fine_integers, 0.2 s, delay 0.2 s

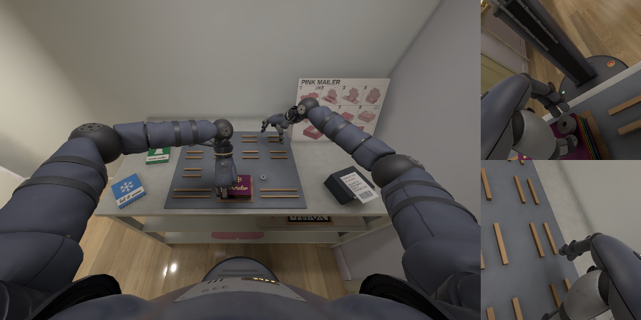R 680 -151 90, 1 1 -100, 71 70 2, 96, tips 15 -9 124, 24 102 126, 6 102 125, -10 40 66, -21 39 59. L 411 66 73, 0 0 -100, 100 8 0, 32, tips 15 -24 124, 24 -70 125, 7 -70 125, -10 -40 61, -21 -40 55. Base. Head 0 52. Camera 125 0 615, 61 0 -79, 0 -100 0
67955,-15084,8981,12074,28983,247,9596,1549,-885,12409,2375,10197,12559,643,10226,12508,-1016,4001,6609,-2124,3896,5936,41068,6583,7299,-21286,-23051,-35,3154,1531,-2370,12429,2392,-7021,12530,652,-7026,12516,-996,-4013,6133,-2142,-3972,5488,0,0,0,-9,9092

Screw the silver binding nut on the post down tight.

67951,-15089,9015,12104,28974,222,9594,1557,-880,12414,2373,10227,12563,639,10207,12505,-1021,4002,6622,-2086,3900,5938,41115,6638,7277,-9691,-29868,-4,3179,1511,-2381,12429,2402,-7021,12511,652,-7043,12498,-992,-4010,6440,-2045,-3854,5918,-1,0,0,-7,9070
